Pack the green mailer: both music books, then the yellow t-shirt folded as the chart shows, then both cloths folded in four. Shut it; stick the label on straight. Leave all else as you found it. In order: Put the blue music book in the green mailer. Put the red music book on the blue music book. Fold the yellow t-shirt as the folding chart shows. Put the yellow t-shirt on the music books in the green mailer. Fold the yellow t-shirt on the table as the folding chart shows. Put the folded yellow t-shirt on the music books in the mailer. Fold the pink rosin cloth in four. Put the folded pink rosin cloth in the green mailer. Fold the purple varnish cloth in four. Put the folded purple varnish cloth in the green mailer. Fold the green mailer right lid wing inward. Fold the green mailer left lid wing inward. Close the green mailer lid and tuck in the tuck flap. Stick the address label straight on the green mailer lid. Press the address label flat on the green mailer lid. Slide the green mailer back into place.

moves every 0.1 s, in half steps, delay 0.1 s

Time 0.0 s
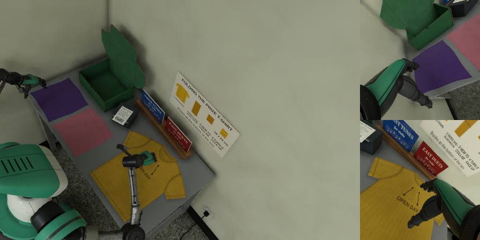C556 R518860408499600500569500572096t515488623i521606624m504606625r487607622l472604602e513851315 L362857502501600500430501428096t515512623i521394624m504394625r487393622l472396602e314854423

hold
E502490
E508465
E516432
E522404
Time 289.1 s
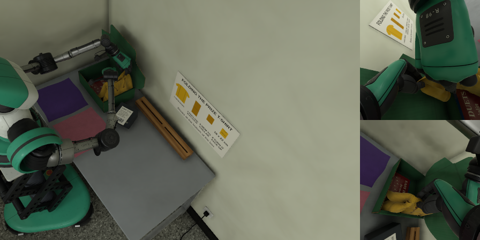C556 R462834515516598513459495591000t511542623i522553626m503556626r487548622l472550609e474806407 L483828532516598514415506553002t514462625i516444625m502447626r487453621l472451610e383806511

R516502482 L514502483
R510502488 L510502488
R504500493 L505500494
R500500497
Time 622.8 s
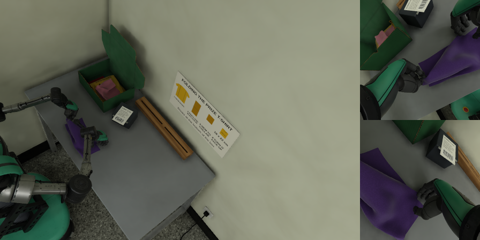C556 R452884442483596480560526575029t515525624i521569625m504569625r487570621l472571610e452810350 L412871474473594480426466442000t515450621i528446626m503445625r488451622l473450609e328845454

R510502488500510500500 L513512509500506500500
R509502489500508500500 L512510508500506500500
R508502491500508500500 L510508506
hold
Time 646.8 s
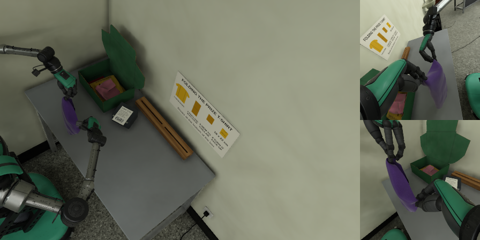C556 R436834440435574519529501596000t513540625i521550626m505549625r487547622l472549609e455798323 L417809467495599487407500536000t514447620i527449625m503444625r488451622l473450609e317781496

hold
Le507526498
Le514548496
Le519562493
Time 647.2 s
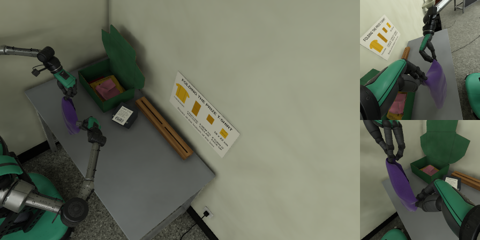C556 R436834440435574519529501596000t513540625i521550626m505549625r487547622l472549609e455798323 L417809466495599487407500536000t514447620i527449625m503444625r488451622l473450609e318786496

Le522562490
Le524562487
Le528562482
Le534566476
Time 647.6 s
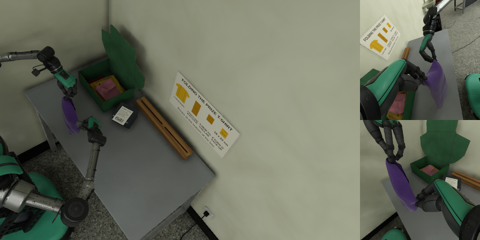C556 R436834440435574519529501596000t513540625i521550626m505549625r487547622l472549609e455798323 L417809467495599486407501536000t514447620i527449625m503444625r488451622l473450609e323799493

Le537564472
Le541564464
Le545562460
L500498497e547556454
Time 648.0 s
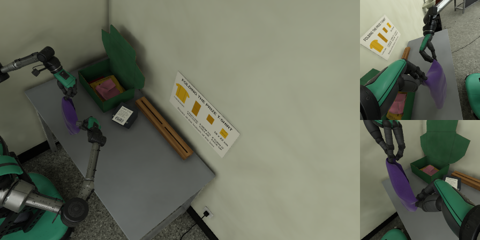C556 R436834440435574519529501596000t513540625i521550626m505549625r487547622l472549609e455798323 L417809467496599486407501536000t514447620i527449625m503444625r488451622l473450609e331813486

L500500497e538540464
Le520518483
L500500500502500501500
L500498500
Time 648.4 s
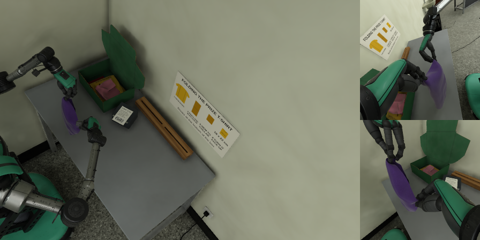C556 R436834440435574519529501596000t513540625i521550626m505549625r487547622l472549609e455798323 L417809467495599487407500536000t514447620i527449625m503444625r488451622l473450609e336818481

hold
hold
hold
R503498500500504500500 L499502502500494500500
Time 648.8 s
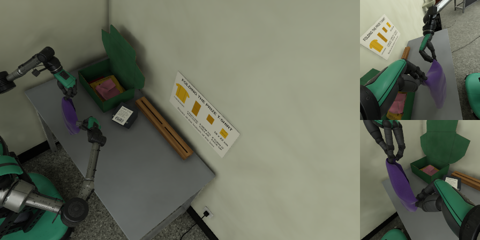C556 R436834440435574519529501596000t513540625i521550626m505549625r487547622l472549609e455798323 L417809467495599487407500536000t514447620i527449625m503444625r488451622l473450609e336818481

R506496500500506500500 L499504504501488498500
R507492498500508497500 L500506506503484500500
R508492497500510497500 L499508507503480500500
R511490496500512497500 L499512507503476500500
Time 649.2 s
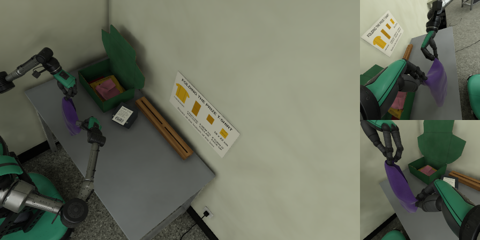C556 R438833440437575522534501594000t513540625i521550626m505549625r487547622l472549609e455797322 L417810468497599487403500526000t514447619i527449625m503444625r488451622l473450609e334819482

R514490499498514496500 L499512510503474500500
R514490499498514496500 L501512508504472498500
R515490497498516496500 L501514511504470498500
R515490497498516496500 L499516510504470501500
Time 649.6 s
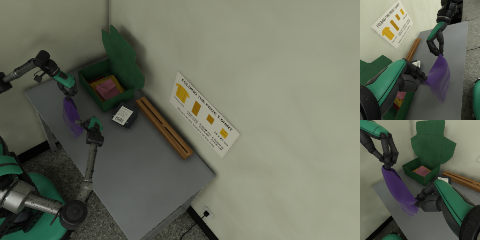C556 R441831440442577528544501590000t513540625i521550626m505549625r487547622l472549609e455795319 L417813470500599489400500506000t514447619i527449625m503444625r488451622l473450609e331821481

R514488499498516496500 L501514511504470501500
R516490500497516495500 L501514511506470500500
R516490500497516495500 L501516511506470500500
R513490503498514496500 L501514511504472501500
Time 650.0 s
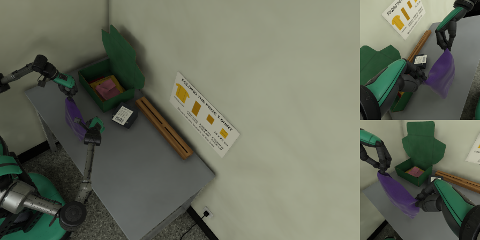C556 R445830440448579532554501584000t514540625i521550626m505549625r487547622l472549609e455793318 L418816473501600493401500484000t514447619i527449625m503443626r488451622l473450609e328823481

R513490503498512496500 L504514511504474501500
R513492503497514495500 L505514512504472501500m502511495
R515490505497514495500 L507516514504472501500
R515490507497514495500e504490511 L507516514504472501500
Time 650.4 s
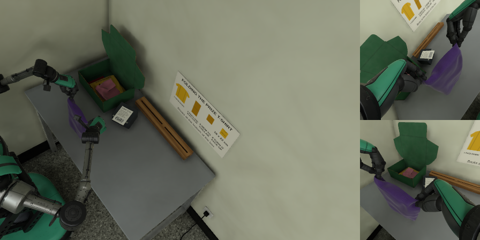C556 R448828441454581536561500579000t514540625i521550626m505549625r487547622l472549609e455792319 L419820475502600495406500465000t514447619i527449625m503443626r488451622l473450609e328823481

R516490509494514495500e505488512 L505516515506472502500
R515492507495514496500 L507514514506474502500
R513492506497512495500 L507512514506476502500
R509492505498510496500 L507510511503482503500
